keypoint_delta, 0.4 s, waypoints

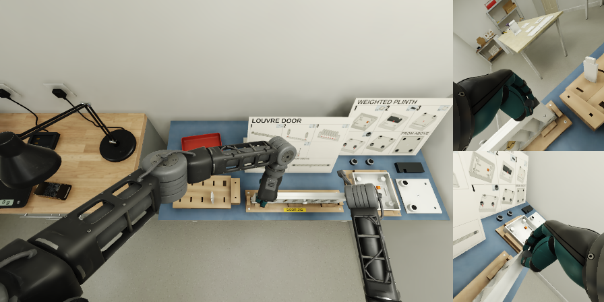R 480 762 140, 0 100 0, 97 0 25, 13, tips 16 32 124, 24 60 124, 6 60 125, -10 41 59. L 132 763 143, -1 100 0, 21 0 98, 12, tips 10 -34 123, 24 -61 124, 6 -63 124, -10 -40 59. Base. Head 16 67. Camera 1732, 0 92 39, 100 0 0

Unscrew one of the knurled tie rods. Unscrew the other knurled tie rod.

R502499499517500498484500507t499518494i498493498m500490496r500501498 L500500500490499488513499512t510483494i499507497m499510496r500499498 B500500500
